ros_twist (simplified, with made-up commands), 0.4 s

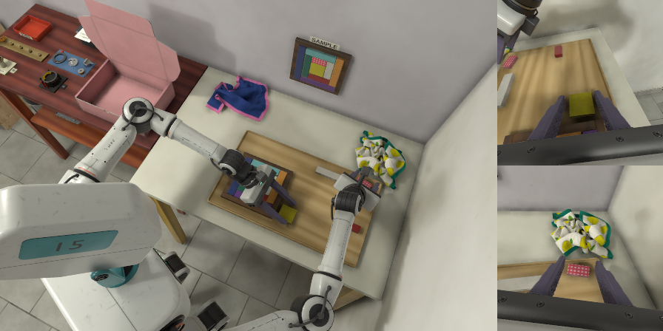R 797 -206 58, 74 11 -66, 14 -99 0, 62. L 532 -103 39, 26 -71 -65, -94 -34 0, 62. Base. Camera 162 -316 1131, 32 34 -89, 74 -68 0

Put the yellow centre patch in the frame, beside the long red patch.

right_twist: {linear: {x: 0.000, y: 0.000, z: 0.000}, angular: {x: 0.00, y: 0.00, z: 0.00}}
right_gripper: {position: 0.062}
left_twist: {linear: {x: 0.000, y: -0.001, z: -0.011}, angular: {x: 0.00, y: 0.00, z: 0.00}}
left_gripper: {position: 0.046}
cmd_vel: {linear: {x: 0.000, y: 0.000}, angular: {z: 0.000}}
